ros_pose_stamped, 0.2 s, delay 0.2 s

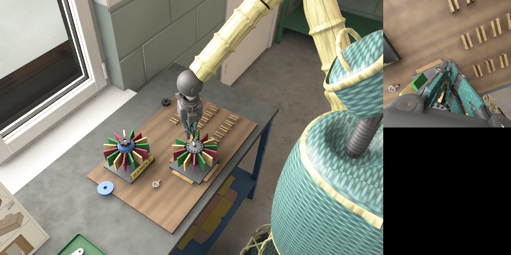R 575 -16 107, 1 1 -100, -65 -76 -1, 6. Camera 59 681 1046, 40 -56 -73, -81 -59 0
pose: {position: {x: 0.5751, y: -0.0160, z: 0.1073}, orientation: {x: -0.938, y: 0.346, z: -0.004, w: 0.005}}
gripper: {position: 0.0056}

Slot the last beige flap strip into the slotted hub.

pose: {position: {x: 0.5754, y: -0.0163, z: 0.1050}, orientation: {x: -0.938, y: 0.346, z: -0.005, w: 0.005}}
gripper: {position: 0.0206}
